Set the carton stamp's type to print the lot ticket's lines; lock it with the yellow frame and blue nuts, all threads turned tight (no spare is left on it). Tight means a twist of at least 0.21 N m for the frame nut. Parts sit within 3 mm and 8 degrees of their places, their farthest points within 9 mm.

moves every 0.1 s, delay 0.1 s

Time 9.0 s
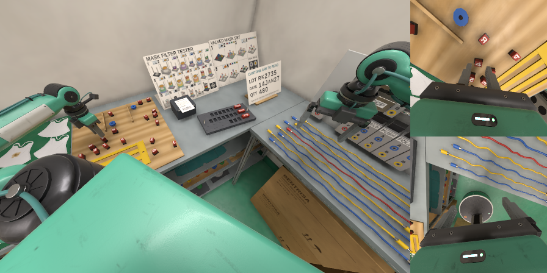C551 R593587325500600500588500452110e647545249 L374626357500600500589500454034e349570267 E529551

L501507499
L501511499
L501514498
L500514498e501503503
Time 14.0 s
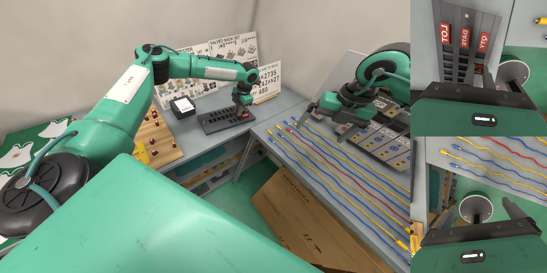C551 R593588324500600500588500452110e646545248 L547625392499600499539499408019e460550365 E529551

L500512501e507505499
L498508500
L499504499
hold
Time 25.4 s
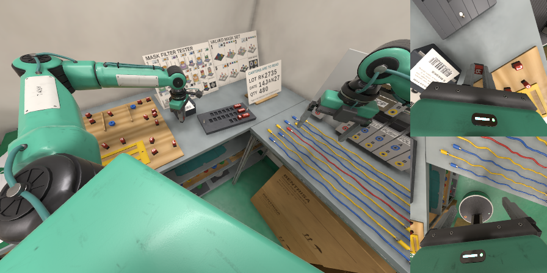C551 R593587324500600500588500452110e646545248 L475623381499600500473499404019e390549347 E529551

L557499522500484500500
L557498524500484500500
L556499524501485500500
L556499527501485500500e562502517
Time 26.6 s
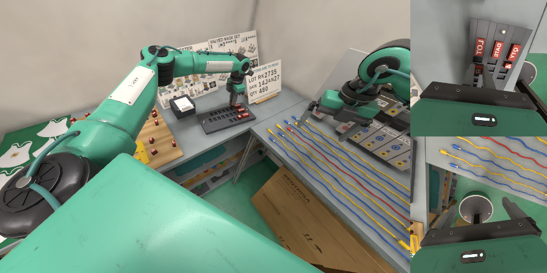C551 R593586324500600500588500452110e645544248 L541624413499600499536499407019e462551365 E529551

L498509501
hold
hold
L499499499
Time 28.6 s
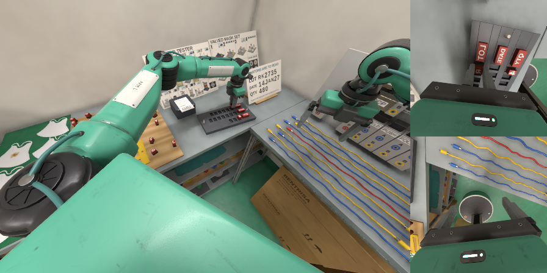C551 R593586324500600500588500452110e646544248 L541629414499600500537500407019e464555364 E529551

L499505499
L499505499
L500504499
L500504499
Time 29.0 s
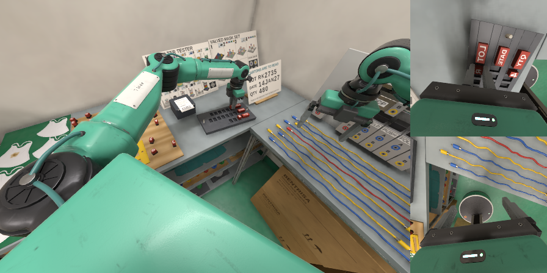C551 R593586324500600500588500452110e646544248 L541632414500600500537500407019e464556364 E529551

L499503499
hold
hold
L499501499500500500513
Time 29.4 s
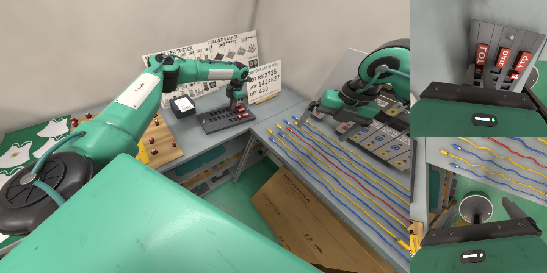C551 R593586324500600500588500452110e646544248 L541633414500600500537500407019e465557365 E529551

hold
hold
hold
L499496498
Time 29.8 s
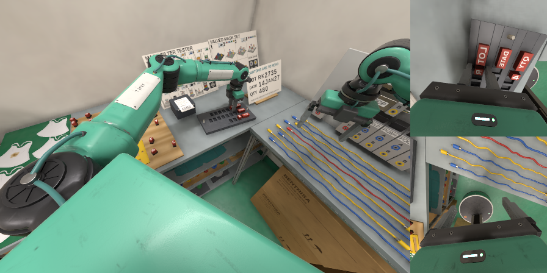C551 R593586324500600500588500452110e646544248 L541633414500600500537500407032e465557364 E529551

L499492498
L496483498500497500500
L490472497500492500500e491483501
L478464494501483500503
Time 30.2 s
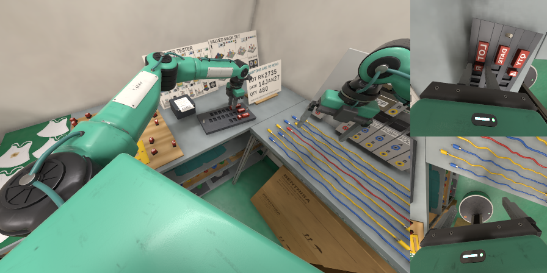C551 R593587324500600500588500452110e646544248 L539627414500600500542500409032e461553365 E529551

L463462489500471500500
L452470486500462500500
L447482486500458500500e447485497
L446492485499457500500e449488494
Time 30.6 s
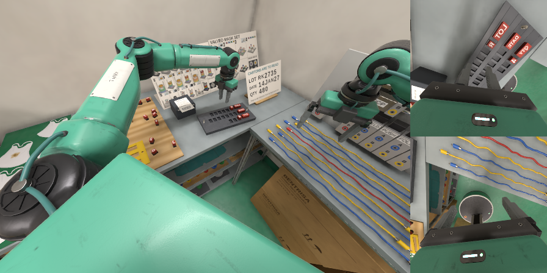C551 R593587324500600500588500452110e646545248 L524616410500600501576500435035e446546365 E529551

L447497484499457500500e449492491
L447499484500457501500e451496489
L446499485500457501500e453497487
L447499485499457500500e453499484
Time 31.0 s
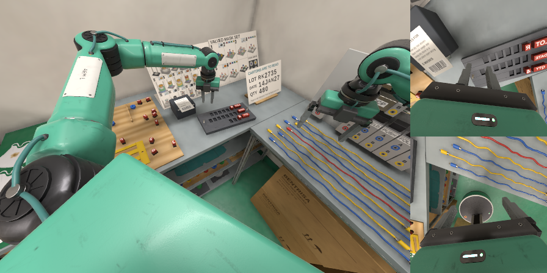C551 R593587324500600500588500452110e646544248 L501614404500600501600500493035e423541361 E529551

L447499484499457500500
L447499484500457501500
L447499485500457501500
L447499485500457500500e458508475
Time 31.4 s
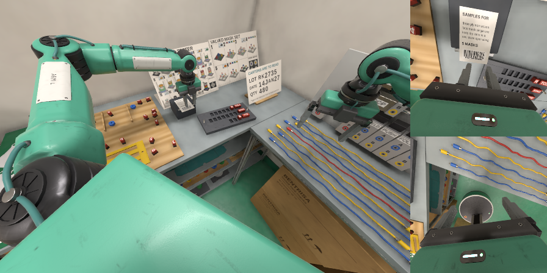C551 R593587324500600500588500452110e646545248 L479614398500600501584499554035e401541353 E529551

L447499484499457500500e459508472
L448499484499457501500e462511471
L448500485500457501500e464513469
L449505485500457501500
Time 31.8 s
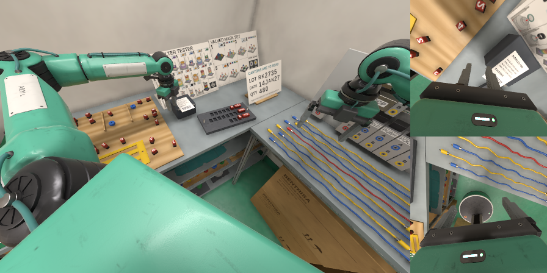C551 R593586324500600500588500452110e646544248 L453614391501600500528500596035e378547336 E529551

L450515485500458501500
L457525487500465501500
L470531490500475500500
L484528494500486500500
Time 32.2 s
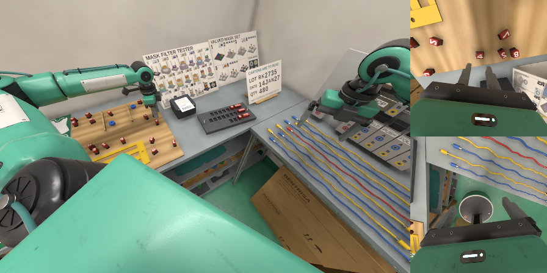C551 R593586324500600500588500452110e647544248 L435624386501600500477500597035e367555324 E529551

L494519497
L499509499
L501502499
L501499498500500500500
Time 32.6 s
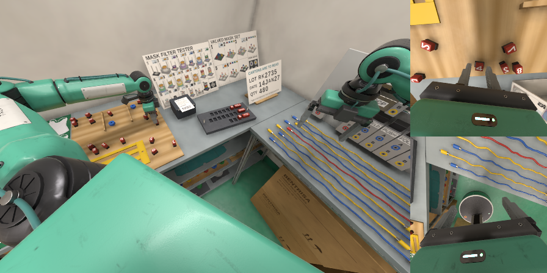C551 R593586324500600500588500452110e646544248 L434630386500600500473500596035e366556323 E529551

hold
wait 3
L501498499
L502498499
hold
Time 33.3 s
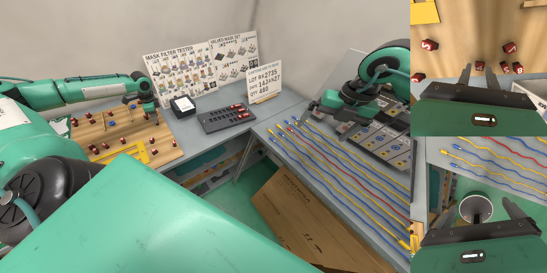C551 R593586324500600500588500452110e646544248 L434630386500600500473500596035e367556323 E529551

hold
L500499499
hold
L500501500500498500500
L500504501500496500500
L500506501
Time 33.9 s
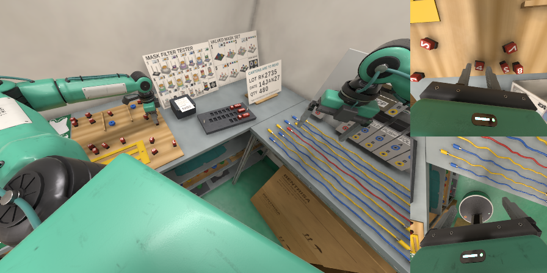C551 R593586324500600500588500452110e646544248 L434631386501600500471500596035e367556324 E529551

L500506500501498500500
L500505499
L500503499500499500500
L501501499
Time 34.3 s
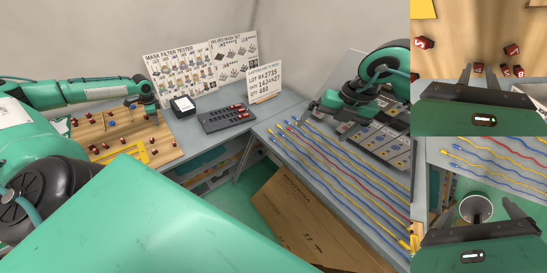C551 R593586324500600500588500452110e646544248 L434634386501600500468500595035e367556325 E529551

L501500499
hold
L500499499500500500465
hold
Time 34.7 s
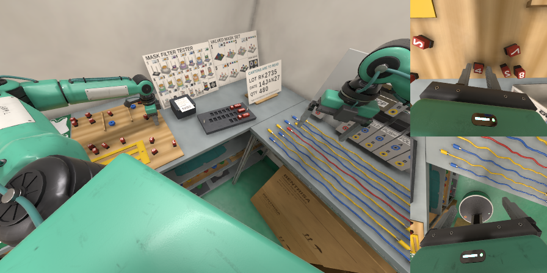C551 R593586324500600500588500452110e646544248 L434634386501600500468500595035e367556325 E529551

hold
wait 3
L500494498
L500488498
L502478498500502500500
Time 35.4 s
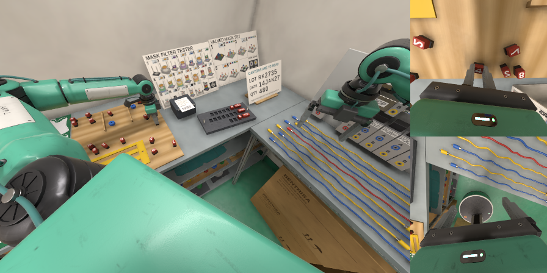C551 R593586324500600500588500452110e646544248 L434633386501600500468500595019e367556324 E529551

L506471497500505501500
L520475493500515500500
L534484487500525500500
L545492486500534500500
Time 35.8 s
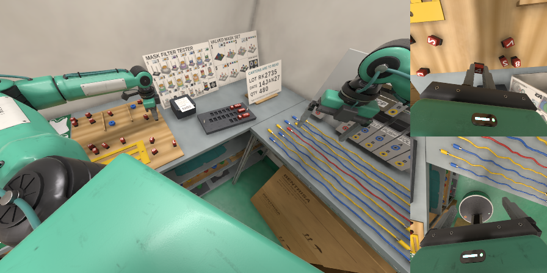C551 R593586324500600500588500452110e647544248 L438624385500600500478500598019e368555325 E529551

L551497486500540500500
L553499487500543500500
L553499490500543499500
L552499493500542499500e539485533
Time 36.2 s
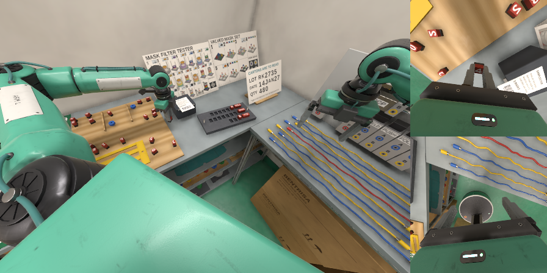C551 R593586324500600500588500452110e646544248 L458622380499600500534500594019e377550336 E529551

L552499496500542499500
L551499499500543500500
L551499502500543499500
L551499505500542499500
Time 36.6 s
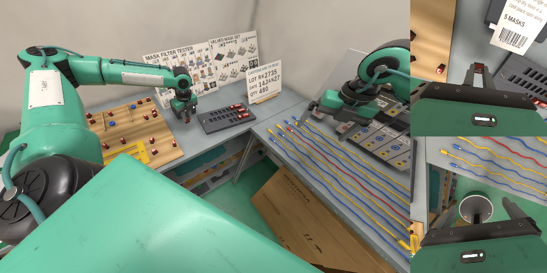C551 R593586324500600500588500452110e646544248 L480623378499600500583500556019e395545350 E529551

L550499508500542499500e549495523
L550499511500543500500e552496521
L549498514500543500500e552500518
L549499517500543499500e552503515
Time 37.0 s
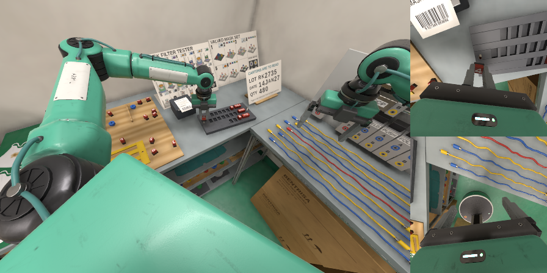C551 R593587324500600500588500452110e646545248 L502623382500600500600500496019e415544359 E529551

L548499520500543499500e551505512
L547499523501543499500e551506509
L546499525501542499500e553509507
L543500526500539499500e551511504
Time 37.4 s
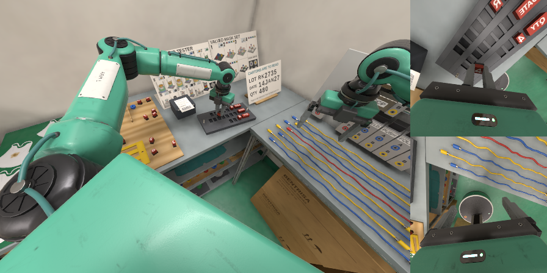C551 R593587324500600500588500452110e646544248 L523623391499600500578500437019e436545365 E529551

L536502524500534499500e544511501
L523508516501522499500
L510512509501511500500
L501512503
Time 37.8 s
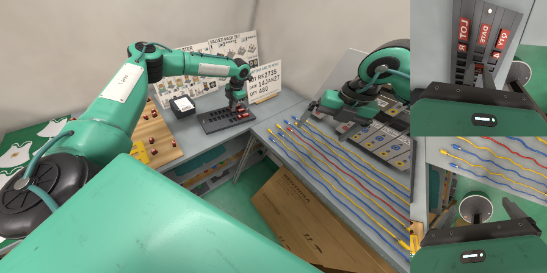C551 R593587324500600500588500452110e645544248 L538624400500600499540500408019e453549365 E529551

L498508500
L498504499
hold
hold
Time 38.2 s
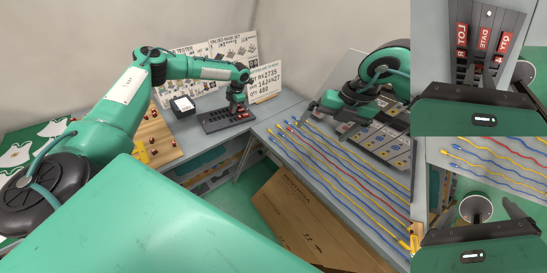C551 R593586324500600500588500452110e646544248 L539628401500600500537500407019e455552365 E529551

hold
hold
L499499499
L498500499
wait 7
L500501499
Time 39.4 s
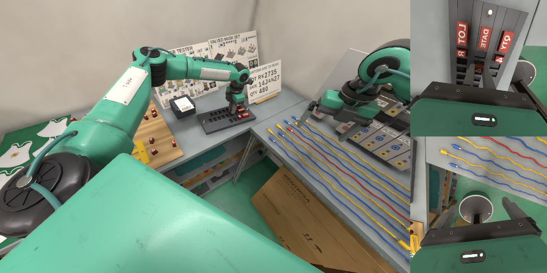C551 R593586324500600500588500452110e646544248 L539629401499600500537500407019e455552366 E529551

L500504499
L500505499
L500504499
L499504499
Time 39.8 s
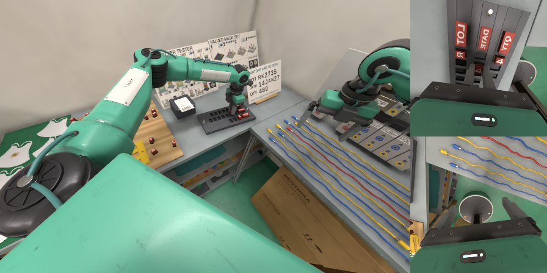C551 R593586324500600500588500452110e646544248 L539631401499600500537500407019e455553366 E529551

L499504499
L499504499
L500503499
hold
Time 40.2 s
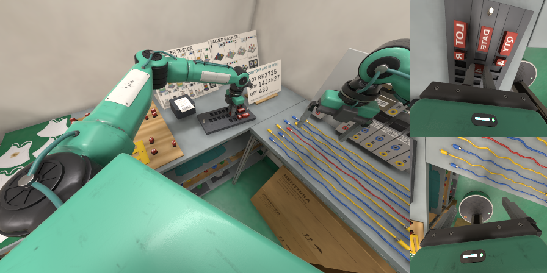C551 R593586324500600500588500452110e646544248 L539633401500600500537500407019e455554366 E529551

L499500499
hold
hold
L499500499500500500513
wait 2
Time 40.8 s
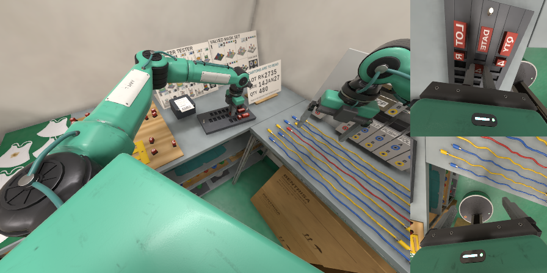C551 R593586324500600500588500452110e646544248 L539633401500600500537500407031e455554366 E529551

hold
L500496499
L500492499
L498486498
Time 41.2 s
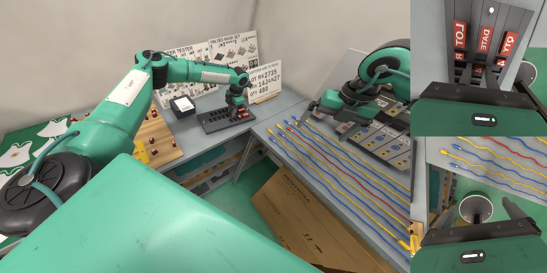C551 R593586324500600500588500452110e646544248 L539633401500600500537500407032e455554366 E529551

L494480495e494490500
L485480489500500499503e482486500
L473487481500501500500
L461495474
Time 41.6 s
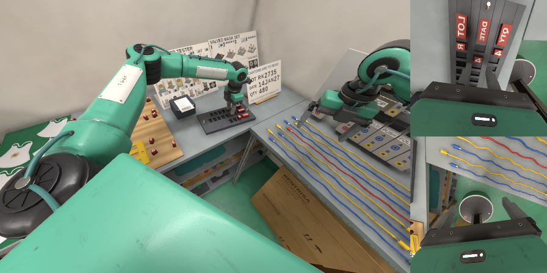C551 R593587324500600500588500452110e646544248 L532626397500600500537500407035e447549366 E529551

L453498468500501500500
L448499465500501500500e445494492
L447499464500502500500e446495489
L447499463e447499486
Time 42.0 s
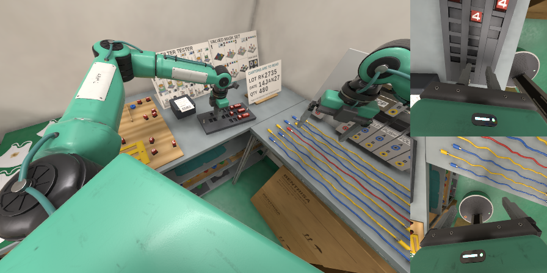C551 R593586324500600500588500452110e646544248 L515625385500600501535501406035e430547364 E529551

L448499463499501500500e448501483
L447500463499501500500e447503479
L447499464499502501500e449504476
L447499464499502501500e449507472
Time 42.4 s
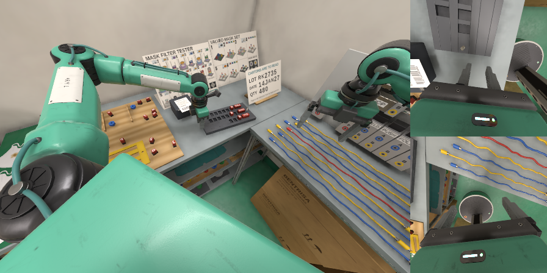C551 R593587324500600500588500452110e646545248 L492626370501600501533500406035e406547356 E529551

L448499464e448510467
L451500465500501500500e451510464
L455501468
L465503476500501501500
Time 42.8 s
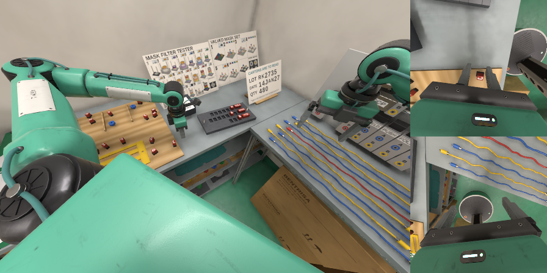C551 R593586324500600500588500452110e646545248 L471626355501600501531500405035e383551342 E529551

L478508484499501501500
L490510492
L497509497
L500505499
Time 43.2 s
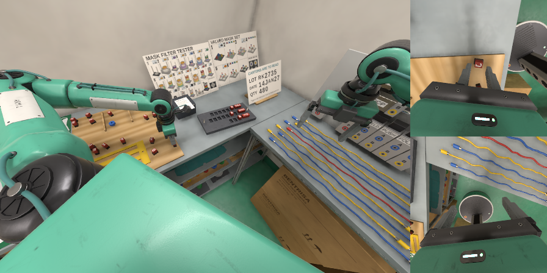C551 R593587325500600500588500452110e646545248 L463629350500600500530500405035e373554332 E529551

hold
L500499498
hold
hold
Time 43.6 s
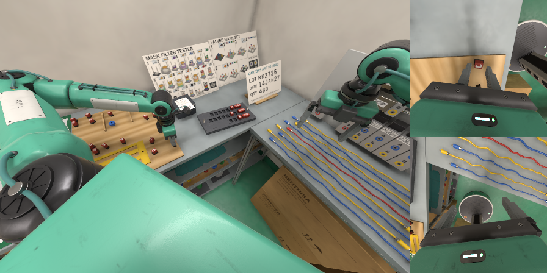C551 R593587324500600500588500452110e646545248 L463630350500600500530500405035e373554332 E529551

hold
hold
L501499499
hold
L501499499
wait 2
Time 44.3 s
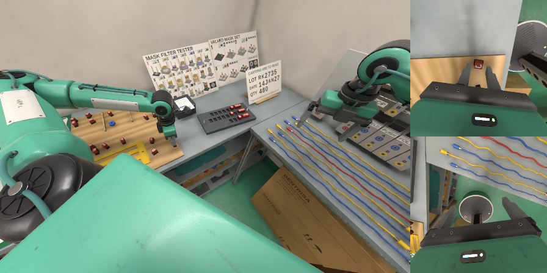C551 R593587324500600500588500452110e646545248 L463630350500600500530500405035e374554333 E529551

L501502499500499500500
L502504499500498500500
L502506499501498500500
L501508499501498500500
L500507499
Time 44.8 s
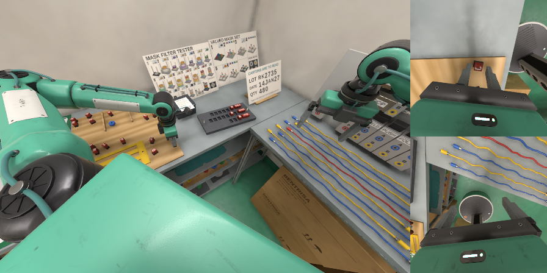C551 R593587324500600500588500452110e646545248 L464633350500600500533500405035e375555334 E529551

L500504499
hold
L501500499
L501500499500500500465
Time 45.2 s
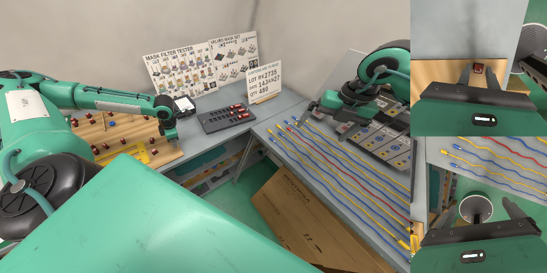C551 R593587324500600500588500452110e646545248 L463635350500600500533500406035e375555334 E529551

hold
hold
hold
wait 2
L500494499
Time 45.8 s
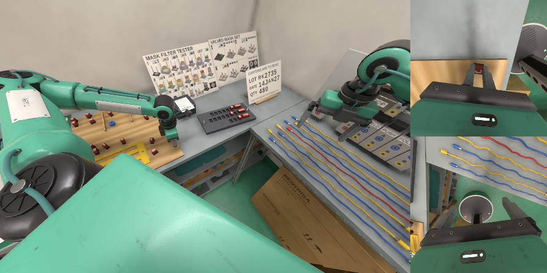C551 R593587324500600500588500452110e646545248 L464635350500600500533500406019e375555334 E529551

L500488499
L501478499
L504472501
L514476509
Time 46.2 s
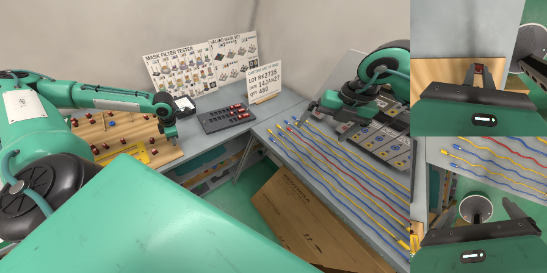C551 R593587324500600500588500452110e646545248 L464630350500600500533500406019e374554333 E529551

L526485517e527485526
L539492526
L547497533500499500500
L551500534
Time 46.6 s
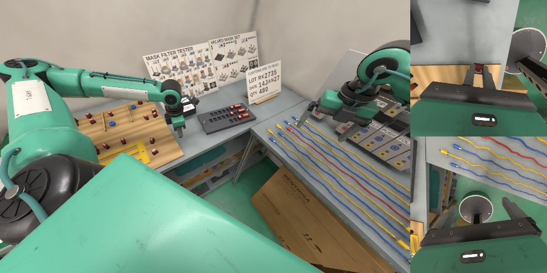C551 R593587325500600500588500452110e646545248 L477623359500600500534500406019e389548347 E529551

L551499535501499500500
L551499535e554492528
L552498535501499499500e555493524
L552498535e557499521
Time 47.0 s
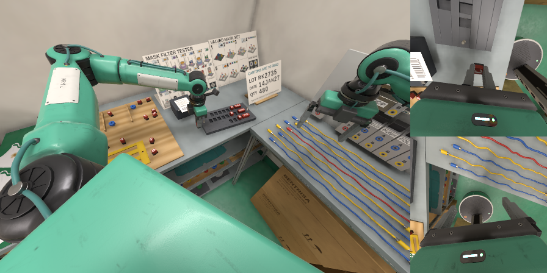C551 R593587324500600500588500452110e646545248 L496623372499600500535500406019e407546356 E529551

L552499536501499499500e558503518
L551500536e557504514
L549499535501499500500e556505510
L542500530501499500500e552507507
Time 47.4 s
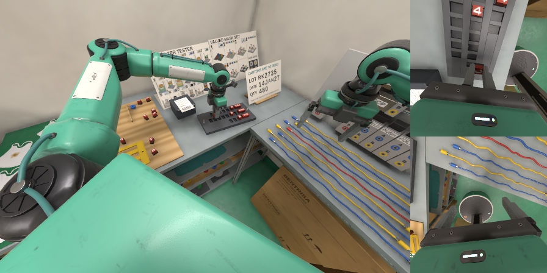C551 R593587324500600500588500452110e646545248 L518623388500600500536500407019e430546364 E529551

L534502523e544508504
L520508514e529509502
L508513506
L501512502
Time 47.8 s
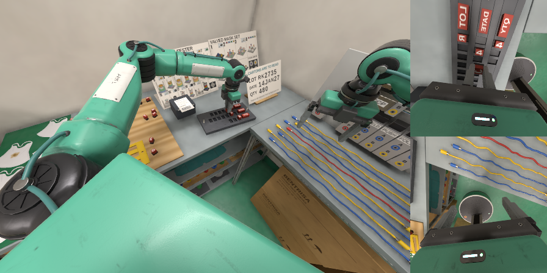C551 R593587324500600500588500452110e646544248 L532624398500600500537500407019e447548366 E529551

L499509500
L499505500
hold
hold
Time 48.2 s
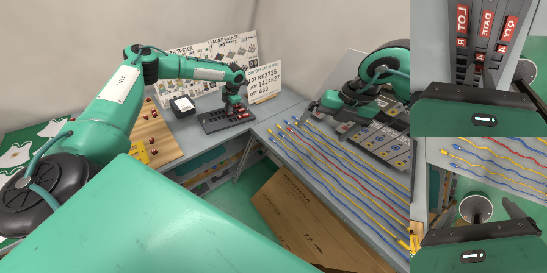C551 R593586324500600500588500452110e646544248 L533629399500600500537500407019e449551366 E529551

hold
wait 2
L498498499
hold
hold
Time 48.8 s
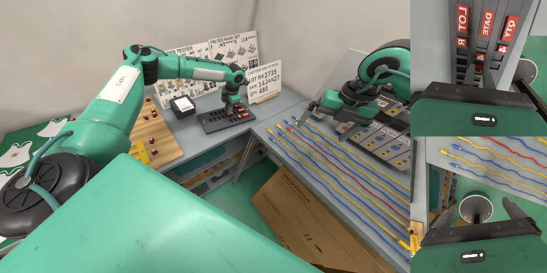C551 R593586324500600500588500452110e646544248 L533628399500600500537500407019e448551366 E529551

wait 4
L500500499
L501502499
L501503499
L500504499
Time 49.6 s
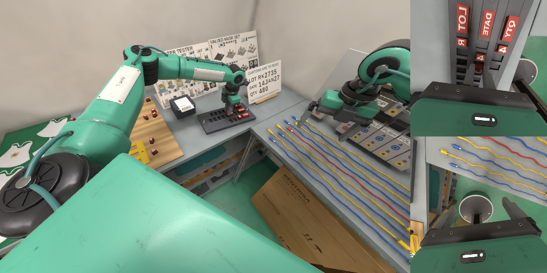C551 R593586324500600500588500452110e646544248 L533629399500600500537500407019e448551366 E529551

L499504499
L499504499
L500504499
L500504499
